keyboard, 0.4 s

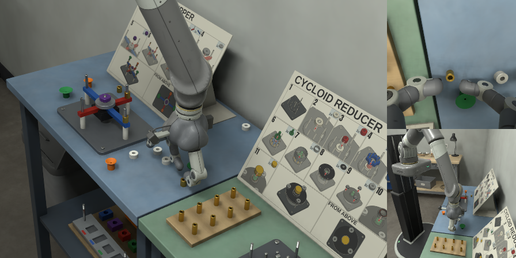R 23 925 1210, -2 100 4, -48 -5 88, 23, tips 0 -25 157, 30 124 157, 0 22 160, -30 118 163. Camera 962, 3 55 83, 100 -5 0

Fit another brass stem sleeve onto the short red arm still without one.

> d1 f27 ring 0 1 -1
